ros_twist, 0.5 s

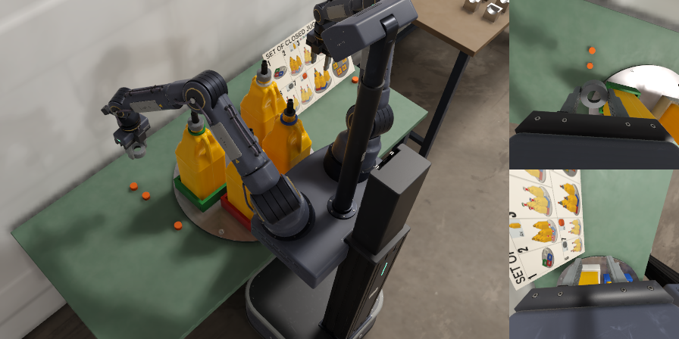R 406 -386 282, 0 0 -100, -100 -8 0, 46. L 574 310 251, 0 0 -100, 17 -98 0, 49. Base. Camera -451 778 1620, 42 -41 -81, -70 -71 0

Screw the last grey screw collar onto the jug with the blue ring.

right_twist: {linear: {x: 0.021, y: -0.201, z: -0.132}, angular: {x: 0.00, y: 0.00, z: 0.71}}
right_gripper: {position: 0.046}
left_twist: {linear: {x: 0.025, y: -0.198, z: 0.129}, angular: {x: 0.00, y: -0.01, z: 0.44}}
left_gripper: {position: 0.039}
cmd_vel: {linear: {x: 0.000, y: 0.000}, angular: {z: 0.000}}
